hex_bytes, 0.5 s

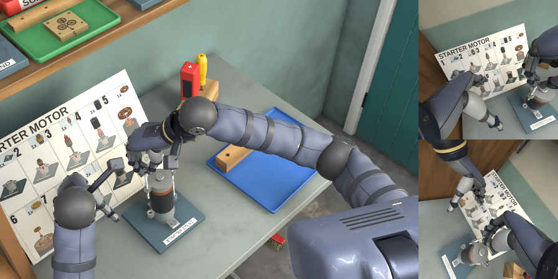R -128 907 711, -4 100 4, -96 -5 28, 1, tips 15 40 125, 24 56 125, 6 56 125, -10 41 63, -21 40 57. L -228 937 649, 28 92 27, 69 0 -73, 96, tips 15 12 123, 21 -106 124, 4 -106 125, -13 -107 122, -28 -104 102. Base. Camera 1145, 1 75 66, 100 -1 0

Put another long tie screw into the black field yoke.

80F7E5A4E800800800FFF800800800800800800800800800800800800800800800800800800800800800000800800800800800800800800800800800800800800800800800800
